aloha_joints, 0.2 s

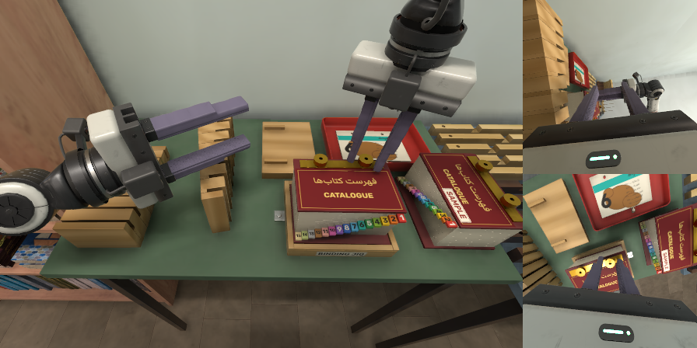R joints 128 37 -119 105 -62 80 86, 431 -173 126, 0 0 -100, -47 -88 0, 32. L joints 94 68 -114 137 109 18 58, 425 33 196, 49 -87 0, 0 0 100, 56. Torso joints 256. Base. Head 0 50. Camera 147 0 421, 64 0 -77, 0 -100 0
[1.636, 1.189, -1.995, 2.387, 1.903, 0.313, 1.005, 0.43, 2.231, 0.650, -2.074, 1.841, -1.088, 1.390, 1.505, 0.25, 0.256, 0.000, 0.000, 0.000, 0.001, 0.871]

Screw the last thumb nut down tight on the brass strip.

[1.636, 1.190, -1.995, 2.387, 1.903, 0.312, 1.007, 0.43, 2.184, 0.674, -2.013, 1.842, -1.120, 1.423, 1.014, 0.25, 0.255, 0.000, 0.000, 0.000, 0.000, 0.871]
